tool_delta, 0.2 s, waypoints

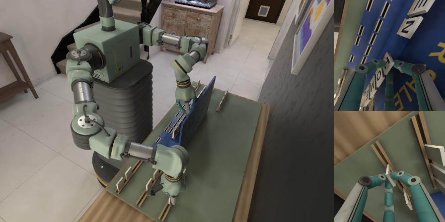R 56 736 327, 5 100 -2, -2 2 100, 2, tips 0 -8 146, 11 7 147, -6 2 145. L 130 607 673, 23 97 -7, 84 -16 51, 20, tips 0 18 147, 16 -9 147, -15 -8 146. Base. Camera 804, 3 67 74, 100 -4 0

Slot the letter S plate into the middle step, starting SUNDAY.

R502507474500500500498t500511494i482489488m515493490 L507515476500500500501i500500500m500499500 B500500500
